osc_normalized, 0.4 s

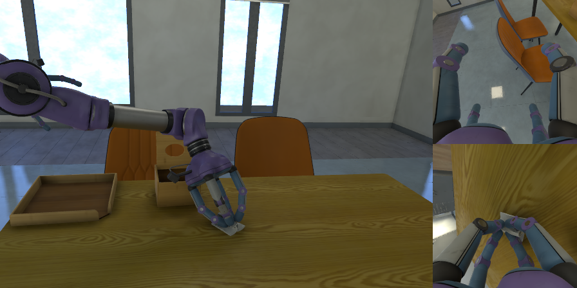R 698 -556 23, -3 -63 -77, 73 51 -45, 10, tips 0 -13 179, 15 -1 179, -2 16 178, -20 0 179. L 651 314 159, 68 -45 -58, -21 -88 43, 195, tips 0 110 179, 110 0 179, 0 -110 179, -110 0 179. Camera 143 -1023 469, 69 65 -33, 70 -71 5

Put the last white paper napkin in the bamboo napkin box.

[0.000, 0.016, -0.015, 0.000, 0.000, 0.000, 1.00, 0.000, 0.043, 0.000, -0.047, 0.001, -0.006, 0.001, -0.045, -0.001, 0.046, 0.000, -0.003, 0.000, 0.000, 0.000, 0.000, 0.000, 0.000, -1.00, 0.000, 0.000, 0.000, 0.000, 0.000, 0.000, 0.000, 0.000, 0.000, 0.000, 0.000, 0.000]
